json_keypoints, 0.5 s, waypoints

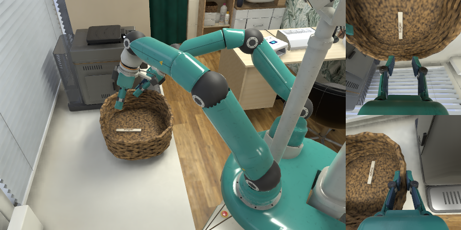R 647 113 133, 47 53 -70, 68 -73 -10, 13. L 583 267 209, 26 19 -94, -59 81 0, 44. Camera 6 751 767, 44 -62 -65, -81 -58 1
{"right": {"points": [589.8, 49.8, 217.1, 635.5, 125.6, 134.3, 658.0, 101.3, 131.1]}, "left": {"points": [551.1, 243.9, 322.0, 564.0, 293.1, 208.7, 601.4, 241.3, 208.5]}}

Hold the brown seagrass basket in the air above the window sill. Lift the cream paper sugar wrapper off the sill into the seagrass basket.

{"right": {"points": [583.2, 49.7, 178.7, 630.5, 122.3, 95.1, 644.5, 107.7, 92.8]}, "left": {"points": [499.3, 275.5, 380.6, 505.0, 335.9, 267.3, 558.1, 260.8, 267.3]}}
